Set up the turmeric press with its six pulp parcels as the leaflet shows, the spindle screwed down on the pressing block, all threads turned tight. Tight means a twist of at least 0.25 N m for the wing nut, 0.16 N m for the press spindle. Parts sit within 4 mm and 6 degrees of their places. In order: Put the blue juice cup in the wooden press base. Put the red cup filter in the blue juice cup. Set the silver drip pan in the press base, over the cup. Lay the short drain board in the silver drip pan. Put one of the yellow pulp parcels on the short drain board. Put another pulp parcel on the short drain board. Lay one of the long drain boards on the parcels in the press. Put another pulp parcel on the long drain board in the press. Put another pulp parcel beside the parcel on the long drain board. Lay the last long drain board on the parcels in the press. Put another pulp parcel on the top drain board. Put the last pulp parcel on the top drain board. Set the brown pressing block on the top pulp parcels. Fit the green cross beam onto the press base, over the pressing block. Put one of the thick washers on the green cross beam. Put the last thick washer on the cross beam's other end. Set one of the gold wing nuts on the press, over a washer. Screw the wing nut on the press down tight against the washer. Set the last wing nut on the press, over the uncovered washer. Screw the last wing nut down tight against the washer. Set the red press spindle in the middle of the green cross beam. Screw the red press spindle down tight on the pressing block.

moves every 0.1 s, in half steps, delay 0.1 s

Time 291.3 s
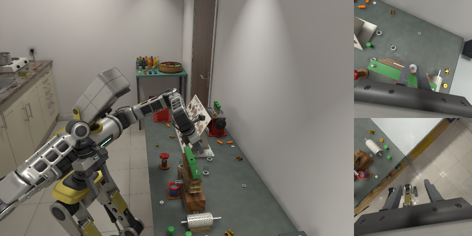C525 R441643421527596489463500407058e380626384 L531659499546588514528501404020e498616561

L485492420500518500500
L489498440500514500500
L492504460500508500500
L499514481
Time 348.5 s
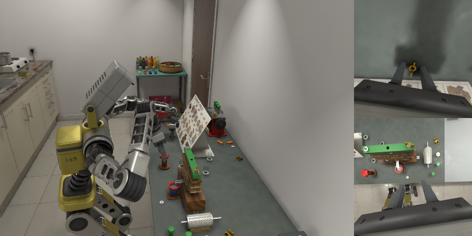C525 R490643472528596509533500405044e468625404 L498723645500600500504500600038e429652632

L500500500500500500495
hold
L500500500500498500495
hold
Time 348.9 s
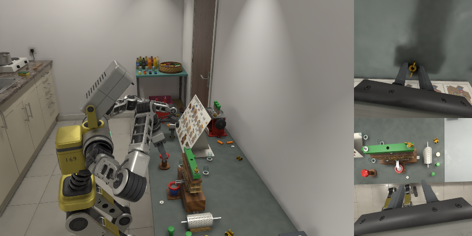C525 R490643472528596509533500405044e468625404 L498723646500600500504500600028e429651632

L500500500500500500495
hold
L500500500500500500495
hold
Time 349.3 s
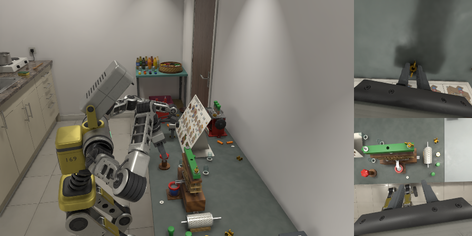C525 R490643472528596509533500405044e468625404 L498723646500600500503500600018e429651632

hold
hold
L500478500
L500454500500504500500
L500428500500512500500
